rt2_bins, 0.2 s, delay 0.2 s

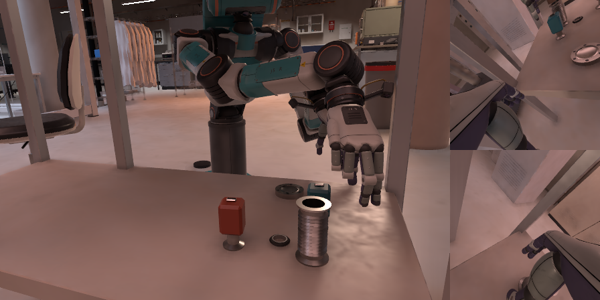R 877 -161 564, 0 0 -100, 88 -47 0, 67, tips 15 6 122, 24 89 123, 6 89 123, -9 31 78, -19 32 71. L 565 75 499, 0 0 -100, -100 0 0, 93, tips 15 10 122, 21 -103 119, 4 -105 123, -13 -106 119, -28 -101 98. Camera 1229 -560 777, -88 39 -27, 42 91 -5

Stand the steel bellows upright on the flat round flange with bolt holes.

0 123 103 134 127 128 150 70 128 128 128 128 128 128 128 128 128 128 128 128 128 128 128 128 128 128 128 128 128 0 128 128 128 128 128 128 128 128 128 128 128 128 128 128 128
